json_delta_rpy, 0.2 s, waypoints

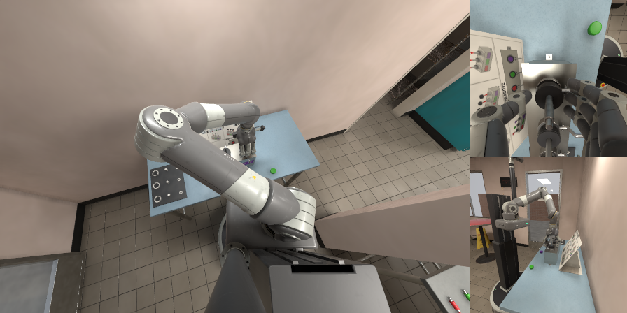R 463 100 164, 0 0 -100, -97 -24 0, 64, tips 0 -45 176, 30 43 178, 0 42 178, -30 43 178. Base. Head 0 63. Camera 3 156 945, 45 0 -89, -1 -100 0

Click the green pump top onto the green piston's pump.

{"arm": {"position": {"x": 0.1, "y": 0.2, "z": 14.9}, "thumb": {"thumb_x": 0.0, "thumb_y": -0.1, "thumb_z": -0.1}, "index": {"index_x": 0.0, "index_y": -0.4, "index_z": 0.0}, "middle": {"middle_x": 0.0, "middle_y": -0.5, "middle_z": -0.1}, "ring": {"ring_x": 0.0, "ring_y": 0.2, "ring_z": 0.3}}}
